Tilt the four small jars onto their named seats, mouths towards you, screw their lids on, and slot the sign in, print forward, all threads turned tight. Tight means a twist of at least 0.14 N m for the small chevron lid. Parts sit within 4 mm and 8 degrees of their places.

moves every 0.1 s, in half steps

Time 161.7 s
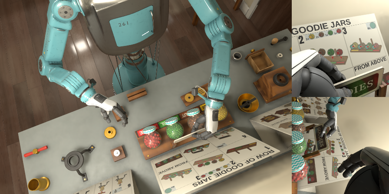C569 R459698300526576441587455480069t515505624i521589626m504588626e376707371 L537709289448580471468513594000t516462623i521448624m507449625e568684397

hold
Lt502476490m498512493
hold
hold
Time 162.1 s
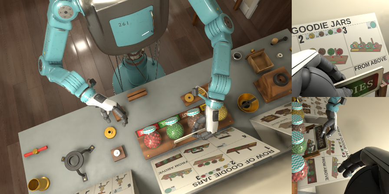C569 R459698300526576441587454480069t515505624i521589626m504588626e376707371 L537709289448581472467512594000t517462624i521448624m506449625e567683397

L500506500
L500514500
L500520500
L500520500
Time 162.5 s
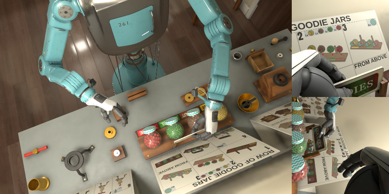C569 R459698300526576441587455480069t515505624i521589626m504588626e376707371 L537712289448581471468512594000t517462624i521448624m506449625e567684397

L500518500
L500514500
L500508500
L500504500
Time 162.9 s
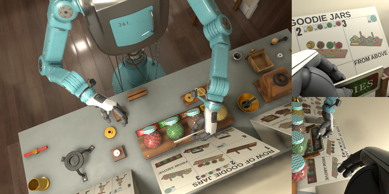C569 R459698300526576441587455480069t515505624i521589626m504588626e376706371 L537714289448581471467512594000t517462624i521448624m506449625e566685397

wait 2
Lt501482493i499510496m499510495
Lt500494498i500503499m499503499
L499498499t500501500i500499500m500499500
Lt500501500
L500498500t500501500i500498500m501498500
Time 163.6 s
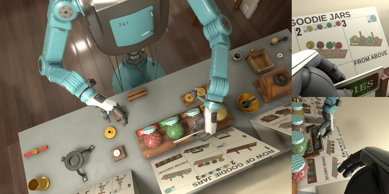C569 R459698300526576441587455480069t515505624i521589626m504588626e376707371 L537714289448581472467512594002t517464624i522446625m506448625e566685397

L501494501t500502500i500498500m501498500
L509482505t500505500i500494500m501493500
L519468512t499511500i500488500m500486500
L533450527498498496500t499515500i500484500m499487499e541480523
